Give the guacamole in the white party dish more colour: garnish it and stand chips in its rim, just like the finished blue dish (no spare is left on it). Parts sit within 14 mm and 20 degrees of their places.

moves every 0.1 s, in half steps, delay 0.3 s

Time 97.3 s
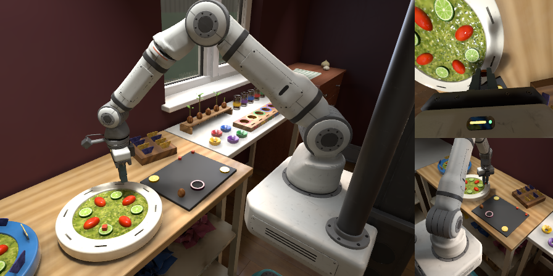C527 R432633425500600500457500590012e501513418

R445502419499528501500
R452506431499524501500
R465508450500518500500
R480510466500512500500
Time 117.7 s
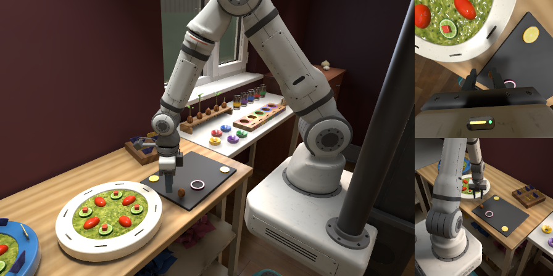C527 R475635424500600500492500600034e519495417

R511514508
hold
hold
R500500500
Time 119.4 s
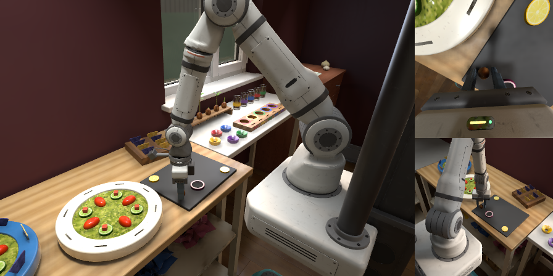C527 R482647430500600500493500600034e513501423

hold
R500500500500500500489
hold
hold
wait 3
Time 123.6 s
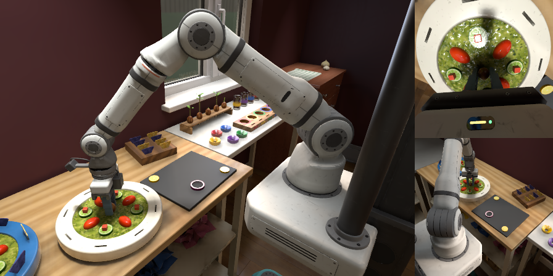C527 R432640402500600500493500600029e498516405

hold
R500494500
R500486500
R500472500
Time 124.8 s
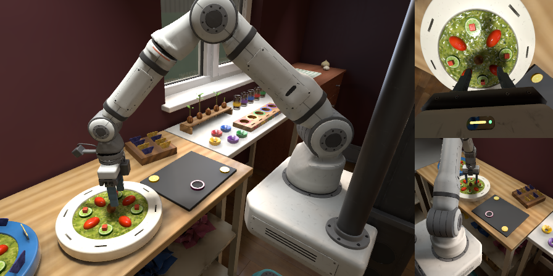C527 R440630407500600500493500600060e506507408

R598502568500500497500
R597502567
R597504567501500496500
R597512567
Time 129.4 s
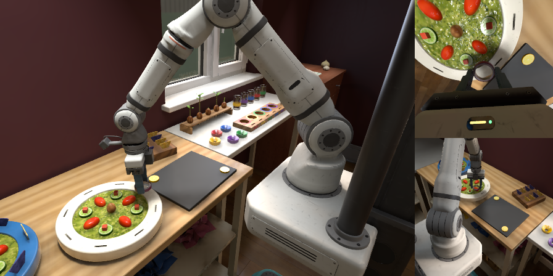C527 R449629413506600501493500600050e509503411

R449508464
R467510476
R483510489
hold
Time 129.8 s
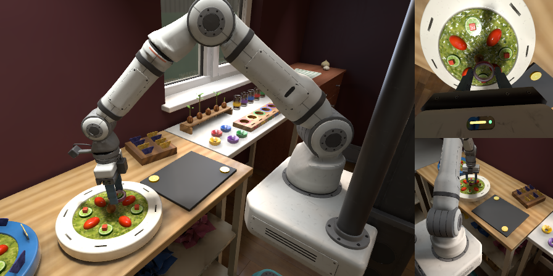C527 R435630403506600501493500600050e502511406

hold
hold
hold
R500508500
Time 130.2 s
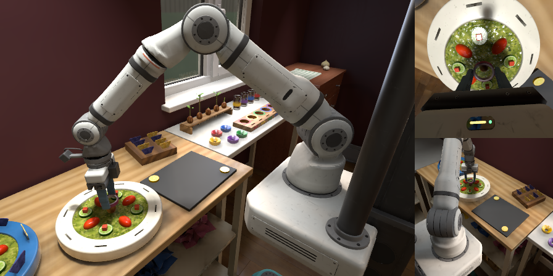C527 R433631402505600500493500600050e500513405

R500518500
R500532500
R500538500
R500534500
R501524499
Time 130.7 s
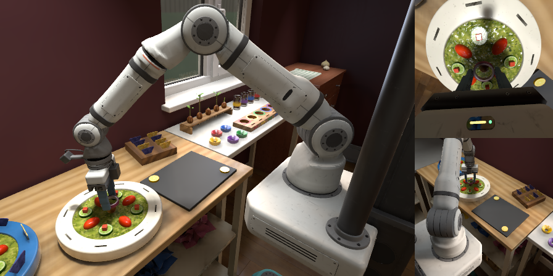C527 R433634402505600500493500600050e499515405

R501514499
R500510500
hold
hold
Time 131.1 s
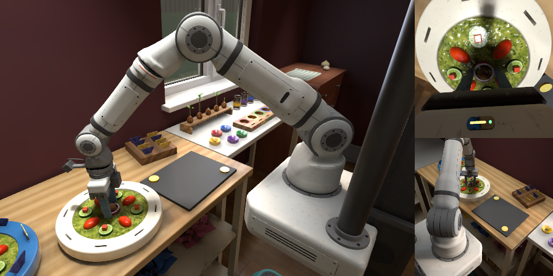C527 R433640401505600500493500600050e497518405

hold
R503500500500500500509
hold
hold
hold
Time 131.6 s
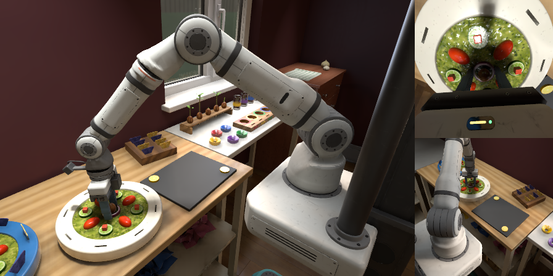C527 R432641402505600500493500600050e496518405

R500498500
R500488500
R500476500
R500460500
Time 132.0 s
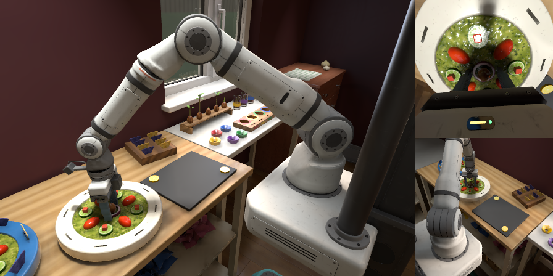C527 R433641402505600500493500600059e496518405

R500452500
R500464500
hold
hold
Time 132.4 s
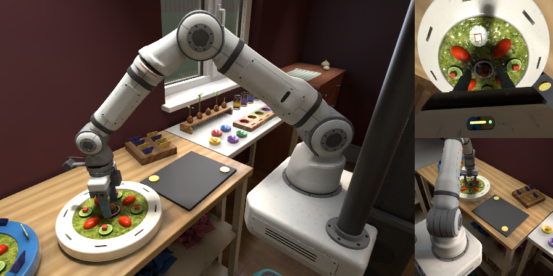C527 R433637402505600500493500600059e498516405

hold
R500492514500498500460
R503484531500494500460
R505484555499488501460
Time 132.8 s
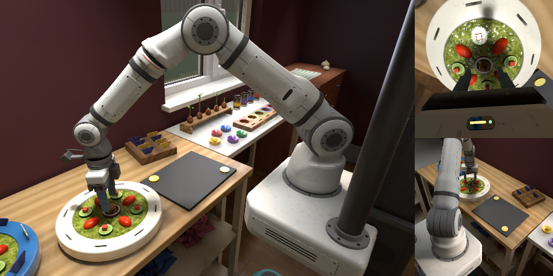C527 R433632402505600500493500600059e500513405

R505488572499484501500
R507494590499482501460
R508498603501480501460
R510500607500480503467
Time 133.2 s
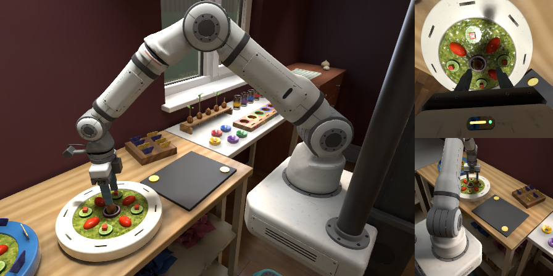C527 R433630410505600500487501599046e502511411

R508500606500480503500
R507502607499478501500
R507502607500478500500
R509504609500480503500
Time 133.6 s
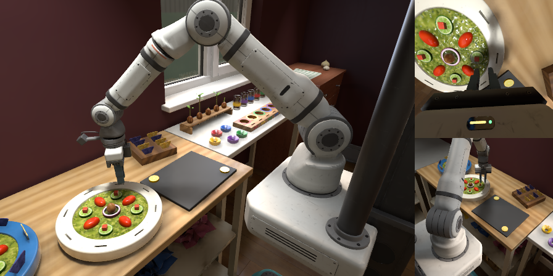C527 R435629428504600500475501597015e503510419

R510502607500480503500
R510502607500478503500
R508504606501478501500
R507506607500480503500
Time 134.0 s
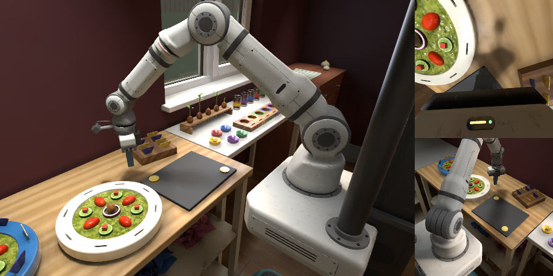C527 R436630451503600500460501592000e504512431

R507506605500480503500
R508508592499482501500
R507510573500486500500
R503512548501490501500
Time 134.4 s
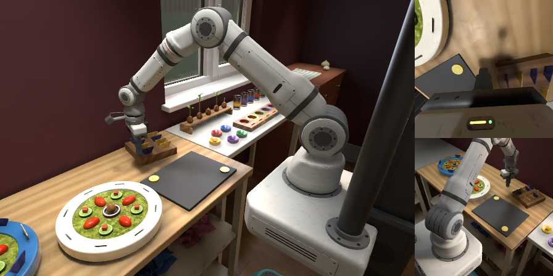C527 R439631476501600500445500584000e506517446

R502512530501492501500
R502508513
hold
hold
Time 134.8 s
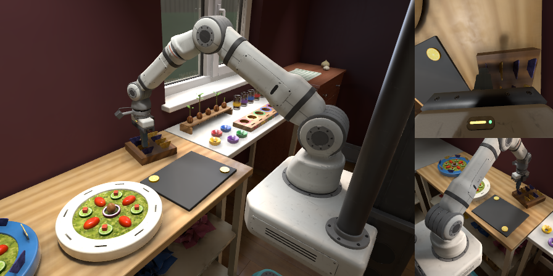C527 R440633490500600500437500578000e506522453

hold
hold
R500500500500500500514
hold
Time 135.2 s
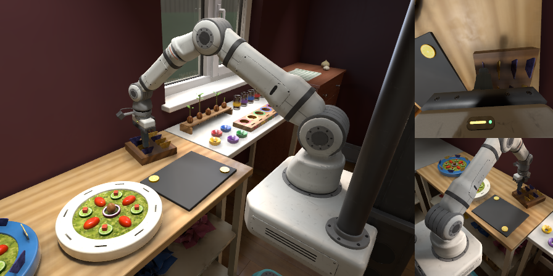C527 R440634491500600500436500577000e506522453

hold
hold
hold
R506508503
R510516507
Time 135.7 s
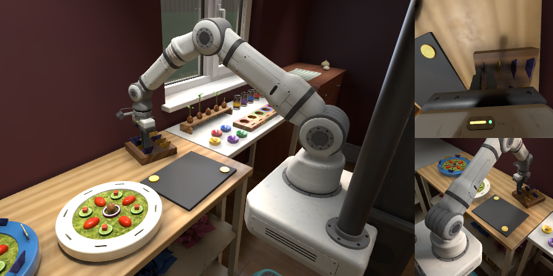C527 R440634491500600500436500577014e506522453

R509524506
R504526501
R500522500
R500514500
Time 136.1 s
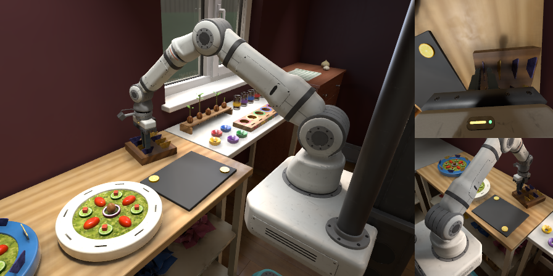C527 R441636492500600500436500577014e505523454

hold
hold
hold
R500500500
